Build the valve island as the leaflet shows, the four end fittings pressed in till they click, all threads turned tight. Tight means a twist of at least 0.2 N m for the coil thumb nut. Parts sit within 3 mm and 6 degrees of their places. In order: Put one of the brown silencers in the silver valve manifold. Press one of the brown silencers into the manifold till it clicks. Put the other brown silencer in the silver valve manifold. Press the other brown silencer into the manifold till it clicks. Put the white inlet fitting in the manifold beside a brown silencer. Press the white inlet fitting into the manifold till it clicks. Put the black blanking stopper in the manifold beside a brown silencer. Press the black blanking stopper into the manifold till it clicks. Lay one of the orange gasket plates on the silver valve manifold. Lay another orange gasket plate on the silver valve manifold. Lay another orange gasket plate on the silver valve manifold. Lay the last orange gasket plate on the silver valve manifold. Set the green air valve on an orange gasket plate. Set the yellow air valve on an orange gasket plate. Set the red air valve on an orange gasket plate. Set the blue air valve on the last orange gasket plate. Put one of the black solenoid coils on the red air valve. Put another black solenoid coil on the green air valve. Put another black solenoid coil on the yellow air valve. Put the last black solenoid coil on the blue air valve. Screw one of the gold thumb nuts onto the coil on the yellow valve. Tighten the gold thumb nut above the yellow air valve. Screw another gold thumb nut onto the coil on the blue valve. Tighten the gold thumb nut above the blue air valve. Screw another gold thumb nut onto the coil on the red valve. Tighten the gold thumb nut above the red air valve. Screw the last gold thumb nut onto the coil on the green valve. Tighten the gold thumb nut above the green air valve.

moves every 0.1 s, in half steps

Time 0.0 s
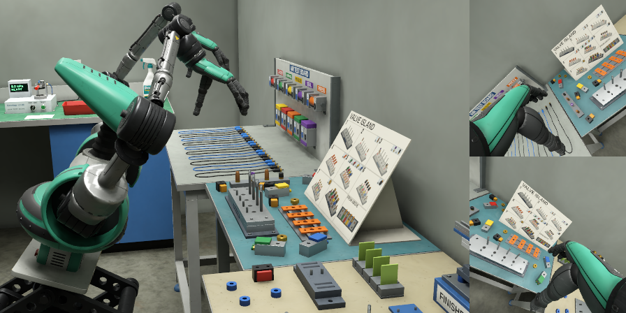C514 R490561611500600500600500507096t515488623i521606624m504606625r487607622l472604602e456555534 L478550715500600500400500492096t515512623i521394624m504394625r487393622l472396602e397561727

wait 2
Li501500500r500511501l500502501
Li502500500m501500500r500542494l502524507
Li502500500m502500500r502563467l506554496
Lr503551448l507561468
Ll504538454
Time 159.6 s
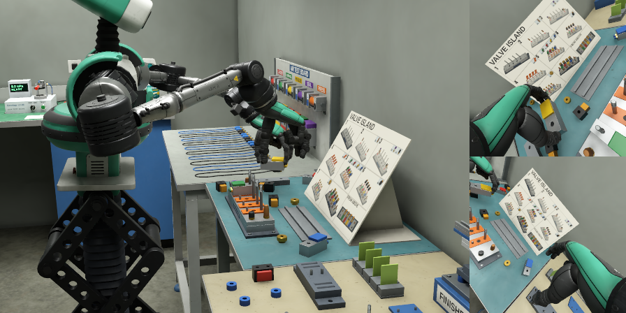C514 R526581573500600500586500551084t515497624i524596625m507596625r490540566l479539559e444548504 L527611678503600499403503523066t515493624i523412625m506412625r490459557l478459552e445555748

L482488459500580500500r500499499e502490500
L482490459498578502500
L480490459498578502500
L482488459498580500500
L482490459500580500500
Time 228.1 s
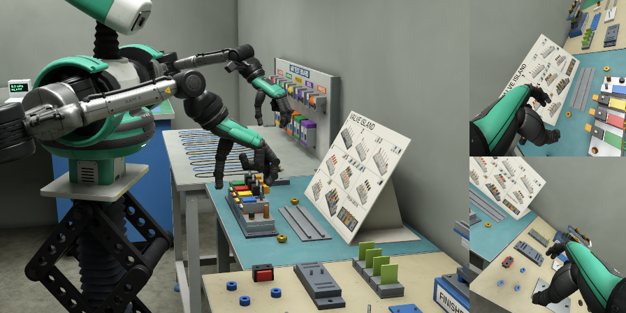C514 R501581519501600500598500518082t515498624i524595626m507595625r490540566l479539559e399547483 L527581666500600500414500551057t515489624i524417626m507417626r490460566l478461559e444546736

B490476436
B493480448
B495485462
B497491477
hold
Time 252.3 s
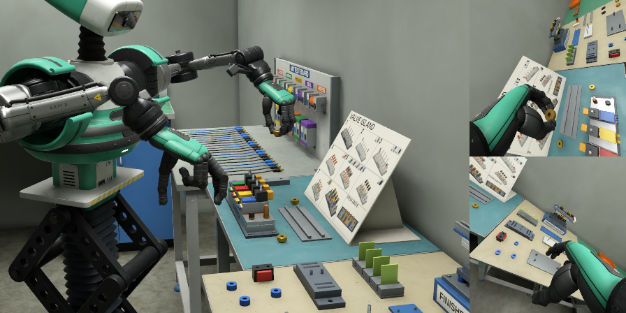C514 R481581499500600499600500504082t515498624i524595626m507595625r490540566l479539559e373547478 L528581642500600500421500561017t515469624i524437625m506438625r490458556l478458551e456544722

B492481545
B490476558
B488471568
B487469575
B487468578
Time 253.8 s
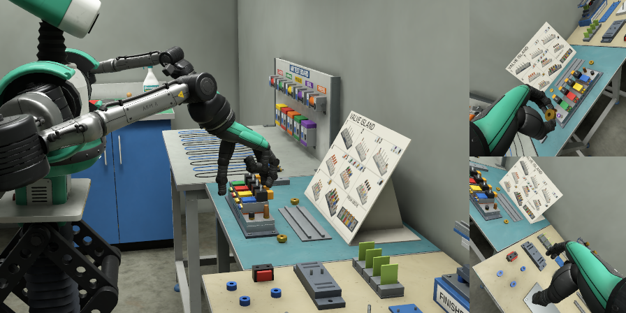C514 R504581517501600500587500550082t515498624i524595626m507595625r490540566l479539559e420547449 L479581666500600500402500518017t515469624i524437625m506438626r490457556l478458551e378544702

hold
hold
hold
hold
hold
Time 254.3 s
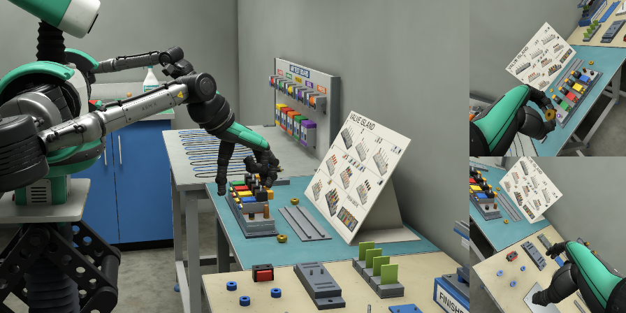C514 R504581516501600500587500550082t515498624i524595626m507595625r490540566l479539559e420547449 L479581665500600500402500518017t515469624i524437625m506438626r490457556l478458551e378544702

L512508492500486500500
L525516481500472500500
L540528468500454500500
L552534460500440500500
L561540454500430498500
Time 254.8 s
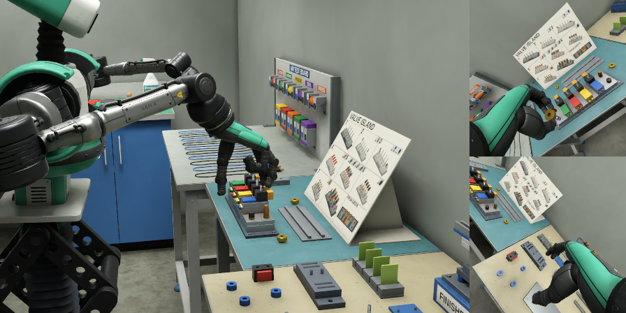C514 R504581516501600500587500550082t515498624i524595626m507595625r490540566l479539559e420547449 L487587659499600500401499484017t515469624i524437625m506438626r490457556l478458551e390545704

L563542452500426498500
L564542450500426498500
L564542450500426500500e651518453
L561544452502426500500e644518439
L561542452502426498500e632520426
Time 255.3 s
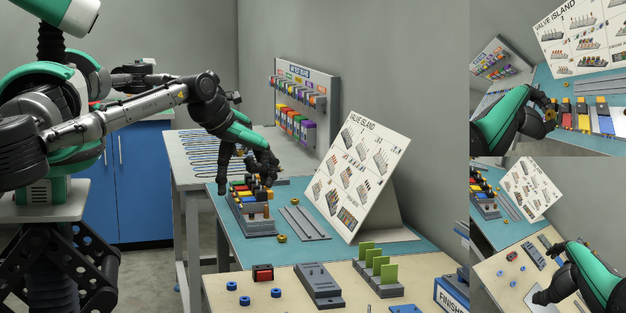C514 R504581516501600500587500550082t515498624i524595626m507595625r490540566l479539559e420547449 L503598647500600500431500428017t515469624i524437625m506438626r490457556l478458551e425550695

L557542453500430498500e616526418
L552540458500436500500e598526417
L537538471500454500500
L522534484500474500500
L507520495500490498500
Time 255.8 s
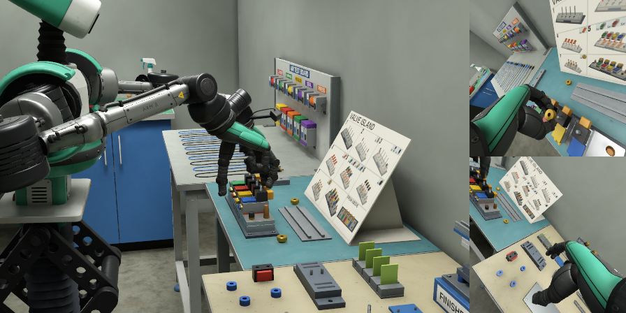C514 R504581516501600500587500550082t515498624i524595626m507595625r490540566l479539559e420547449 L513608639500600500465500406017t515469624i524437625m506438626r490457556l478458551e446556678

hold
hold
L500498500500500500500
hold
hold
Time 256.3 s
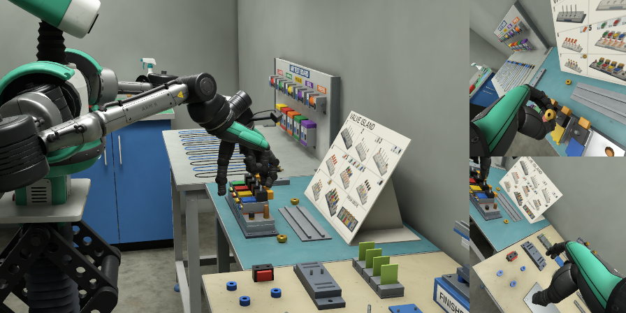C514 R504581516501600500587500550082t515498624i524595626m507595625r490540566l479539559e420547449 L513608639500600500466500406017t515469624i524437625m506438626r490457556l478458551e446556678

L500500500
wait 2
L503504495
L506510491
L506512493
L502512500
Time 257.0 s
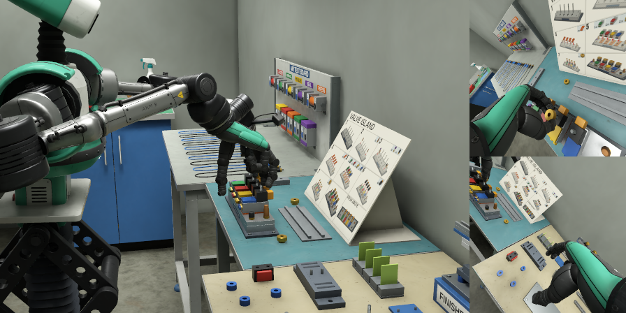C514 R504581516501600500587500550082t515498624i524595626m507595625r490540566l479539559e420547449 L514610638500600500465500406017t515469624i524437625m506438626r490457556l478458551e447557677

L499510506
L496512507
L497512503
L498514500
L500514498
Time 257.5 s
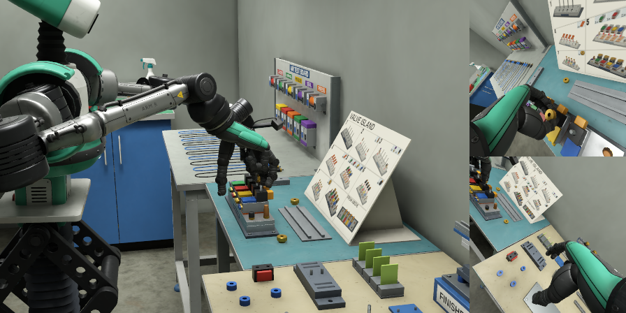C514 R504581516501600500587500550082t515498624i524595626m507595625r490540566l479539559e420547449 L514613639500600500465500406017t515469624i524437625m506438626r490457556l478458551e446558677

L500514500500504500500
L500508500500528500500
L500502500500556500500
L500500502500574500500e457480548
L500500502500578500500
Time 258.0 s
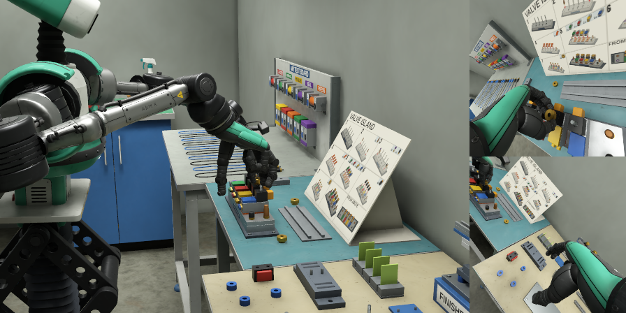C514 R504581516501600500587500550082t515498624i524595626m507595625r490540566l479539559e420547449 L514615639500600500433500426017t515470624i524437625m506438625r490457556l478458551e441557683

L502500502500576500500
L502502502500576500500
L502502500500576500500
L500500502500572500500e454484531
L502500502498548500500
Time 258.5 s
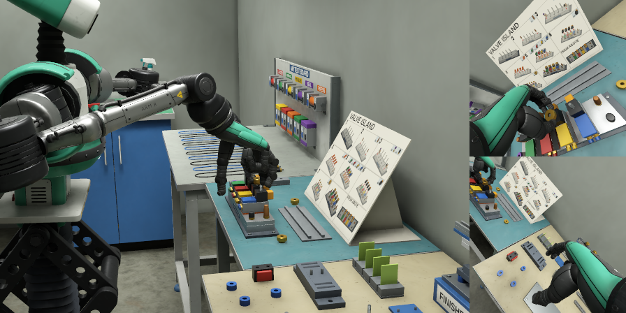C514 R504581516501600500587499550082t515498624i524595626m507595625r490540566l479539559e420547449 L514615639500600501402500480017t515470624i524437625m506439625r490457556l478458551e429554692

hold
hold
hold
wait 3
L504502501t500490497i499505498m500504498
L506502501t500501500i500501500m500501500
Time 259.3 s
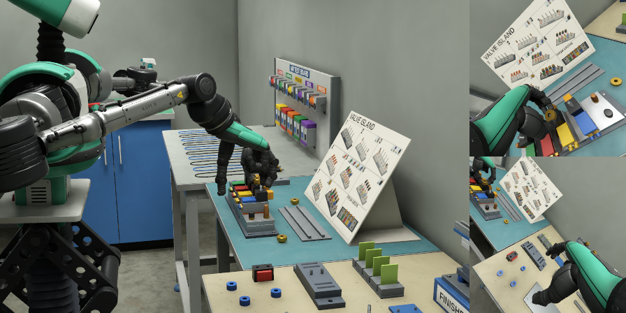C514 R504581516501600500587499550082t515498624i524595626m507595625r490540566l479539559e420547449 L514615639500600500401500484018t515471624i524438625m506439625r490457556l478458551e428553694

L508500502i500499500m500499500
L510500502t500501500i500497500m500498500
L514500501i500497500m500496500
L516500503t500500499i500496500m500496500
L514500513t500501499i500494500m500492500r500502503l500502503
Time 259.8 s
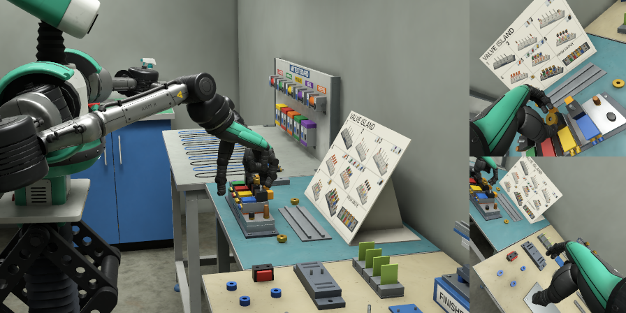C514 R504581516501600500587499550082t515498624i524595626m507595625r490540566l479539559e420547449 L516615639500600500401500484031t515480625i524434625m506435625r490457556l478458551e429553693

L513500523m500493500r500503504l500501503
L521500527r500500505l500501503
L528500520r500500503l501501505
L532500505t500492499r500500502
L531498488t502490499r500500502
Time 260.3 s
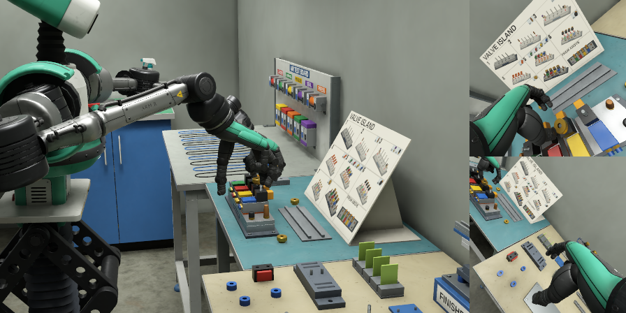C514 R504581517501600500587500550082t515498624i524595626m507595625r490540566l479539559e420547449 L521615643500600500401500484039t511483624i524430625m506429625r490459562l478460557e430554692

L522498474t504490499r500500502l501501503
L511498466t507492500i500499501r500500502l500500502
L497500465500498500500t509496501r500500502l500500501
L484500470t508502501r500500502
L471502482t506506502
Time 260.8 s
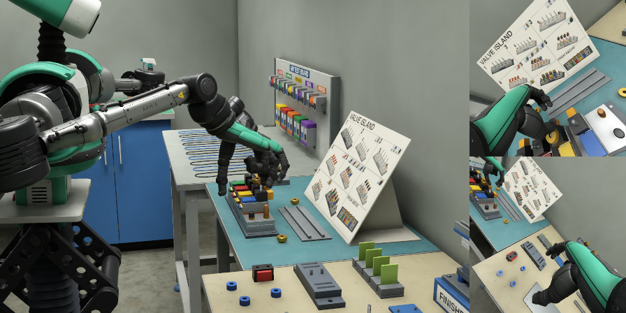C514 R504581516501600500587500550082t515498624i524595626m507595625r490540566l479539559e420547449 L522614637500600500401500484025t517469623i524428626m506429625r490459565l478461559e434554690

L469502493t503509502r500501501
L471502510t500510502r500501501
L477502522t497509501
L490502528t495508501
L501500533t492505500
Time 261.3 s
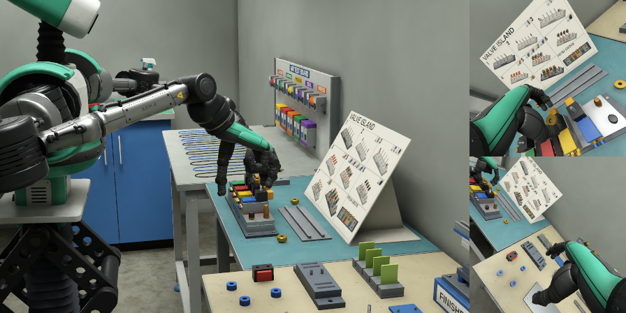C514 R504581516501600500587499550082t515498624i524595626m507595625r490540566l479539559e420547449 L517615639500600500401500483038t522481625i524428626m506429625r490460566l478461559e429554692

L516500530t491501500
L526500522t492497499e507490497
L532500505t494493499e519492490
L531498490t498491499
L523498476t501490499
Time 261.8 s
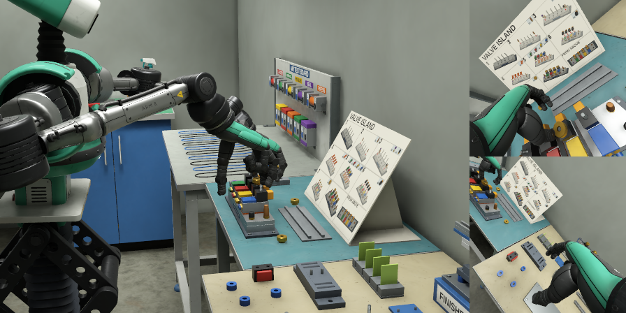C514 R504581517501600500587500550082t515498624i524595626m507595625r490540566l479539559e420547449 L522615642500600500401500483041t506484624i524428626m506429625r490460566l478461559e431553691

L513498468t505490499
L499498465t509492500
L487498466t513496501
L474500476t513503502
L466502489t511509503
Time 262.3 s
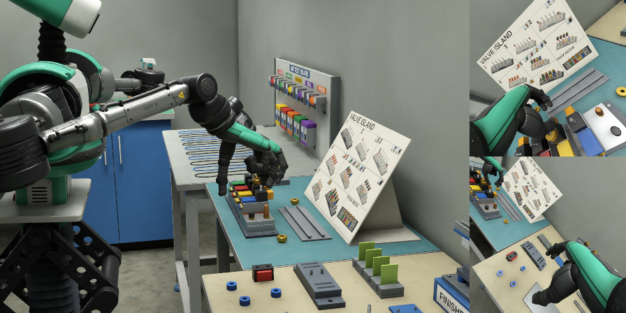C514 R504581516500600500587500550082t515498624i524595626m507595625r490540566l479539559e420547449 L521615636500600500401500484023t518467622i524428626m506429625r490460566l478461559e433554690

L468504507t506513503
L475502521t501514502
L489502530t496512501
L501502533t493509501
L516502528t492504500
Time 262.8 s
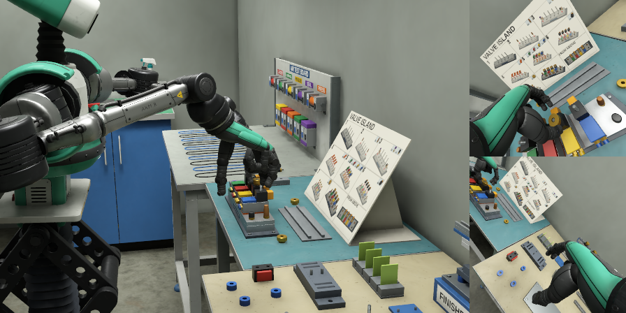C514 R504581516501600500587499550082t515498624i524595626m507595625r490540566l479539559e420547449 L517615641500600500401500483043t522487625i524428626m506429625r490460566l478461559e429554693

L526500520t491498500
L532498505t492493499
L530498492t495489499
L523498478t500487499
L513498470t505486500
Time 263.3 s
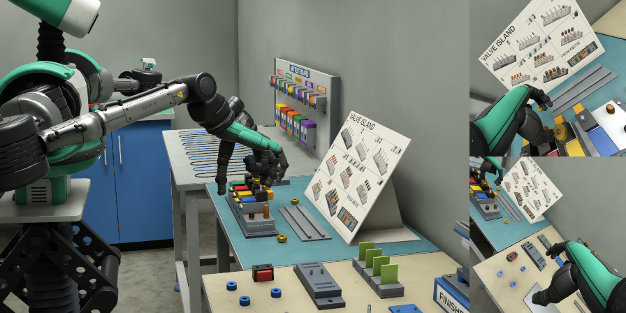C514 R504581517501600500587500550082t515498624i524595626m507595625r490540566l479539559e420547449 L523615642500600500401500483042t505485624i524428626m506429625r490460566l478461559e432554691

L500498463t509488500
L487500465t513493500
L475500472t514500501e498496502
L468502489t511508502e488494510
L468502507t506511503
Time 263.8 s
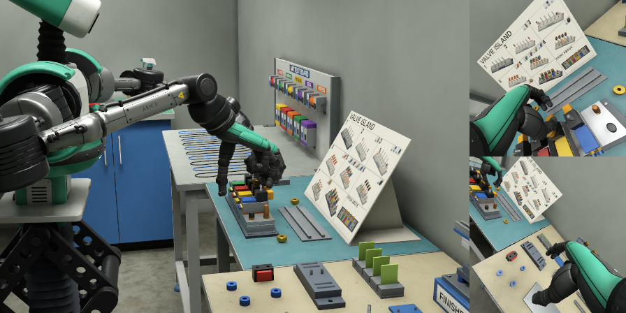C514 R504581516500600500587500550082t515498624i524595626m507595625r490540566l479539559e420547449 L520615636500600500401500484024t519467622i524428626m506429625r490460566l478461559e433554690

L475504519t502512503
L486502519t497512502
Lt494510501
Lt492506500
Lt492502500
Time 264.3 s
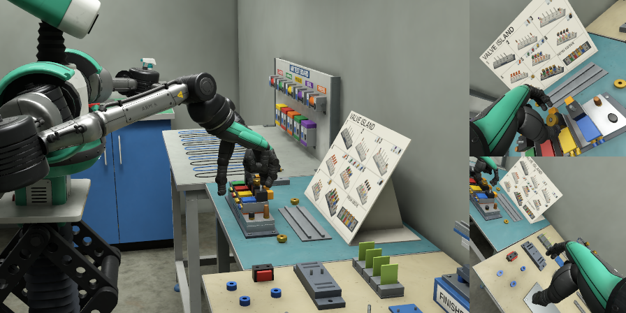C514 R504581516501600500587500550082t515498624i524595626m507595625r490540566l479539559e420547449 L516615639500600500401500483040t518483625i524428626m506429625r490460566l478461559e429554693

Lt495498500
Lt498496499
L502498502t500495499
L504498511t500495499
L510500522t500494499
L517500524
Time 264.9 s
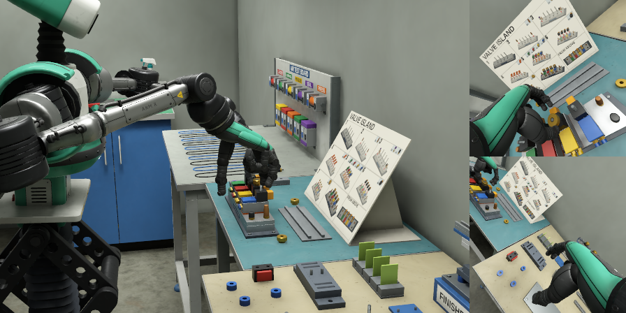C514 R504581516501600500587499550082t515498624i524595626m507595625r490540566l479539559e420547449 L517615640500600500401500483040t516484625i524428626m506429625r490460566l478461559e429554693

L526498520t498491499
L532498505t499489499
L531498490t502489499
L524500474t504491500
L511500468t506494500
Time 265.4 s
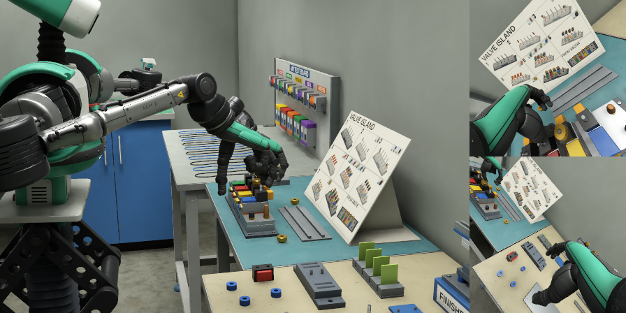C514 R504581517501600500587500550082t515498624i524595626m507595625r490540566l479539559e420547449 L523615642500600500401500483030t511474623i524428626m506429625r490460566l478461559e432554691

L495500466t507498501
L482500472t506503501
L474502480t505506501
L469504493t503509501
L471502510t500509501
